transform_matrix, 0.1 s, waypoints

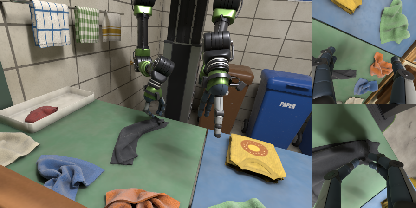R 394 20 863, -18 13 -97, -79 57 23, 20, tips 0 -19 145, 12 18 146, -12 18 147. L 614 270 1012, 13 5 -99, 93 34 14, 126, tips 0 75 145, 12 -74 147, -12 -74 147. Base. Camera 1111 264 1273, -86 -29 -43, -36 93 8
right matrix: -0.588 -0.788 -0.184 0.394 -0.809 0.573 0.133 0.020 0.000 0.227 -0.974 0.863; gripper: 0.020; thumb: 0.000 -0.019 0.145; index: 0.012 0.018 0.146; middle: -0.012 0.018 0.147
left matrix: -0.347 0.929 0.128 0.614 0.938 0.343 0.051 0.270 0.003 0.138 -0.990 1.012; gripper: 0.126; thumb: 0.000 0.075 0.145; index: 0.012 -0.074 0.147; middle: -0.012 -0.074 0.147
base: 0.000 0.000 0.000

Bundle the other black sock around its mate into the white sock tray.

right matrix: -0.588 -0.809 -0.010 0.366 -0.809 0.588 0.014 0.042 -0.005 0.017 -1.000 0.851; gripper: 0.021; thumb: 0.000 -0.020 0.146; index: 0.012 0.019 0.147; middle: -0.012 0.019 0.147
left matrix: -0.357 0.925 0.131 0.614 0.934 0.354 0.048 0.271 -0.002 0.140 -0.990 1.013
